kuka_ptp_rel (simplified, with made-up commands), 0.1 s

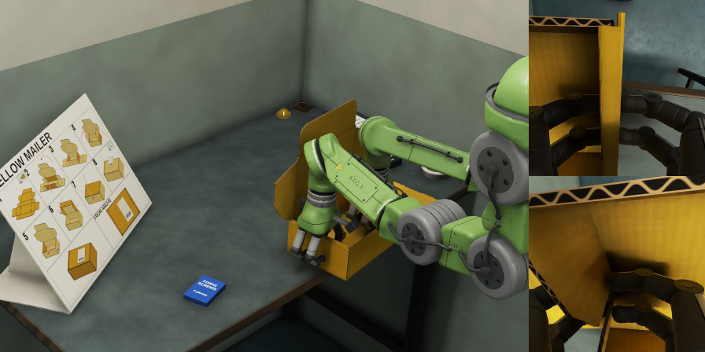R joints -17 -2 63 34 27 -112 -39, 551 -98 807, 11 -15 -98, -3 99 -15, 0, tips 18 -15 128, 18 1 122, -18 3 124, -18 -13 131. L joints -11 -7 70 33 40 -118 -34, 525 112 816, 1 0 -100, -10 99 0, 6, tips 19 7 125, 18 -15 125, -18 -15 126, -18 7 127. Torso joints 692. Base. Camera -430 1244 1876, 61 -62 -50, -70 -72 3

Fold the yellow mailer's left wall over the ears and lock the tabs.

R: PTP_REL {A1 0.01, A2 -0.07, A3 0.08, A4 0.04, A5 0.03, A6 -0.05, A7 0.01}
R: GRIP(0.0)
L: PTP_REL {A1 -0.02, A2 -0.06, A3 0.08, A4 0.01, A5 0.02, A6 -0.04, A7 0.04}
L: GRIP(0.0)
L: SET_thumb({thumb_x 0.0, thumb_y 1.9, thumb_z 1.0})
L: SET_index({index_x 0.0, index_y -3.0, index_z 2.0})
L: SET_middle({middle_x 0.0, middle_y -3.5, middle_z 2.0})
L: SET_ring({ring_x 0.0, ring_y 3.5, ring_z 2.4})
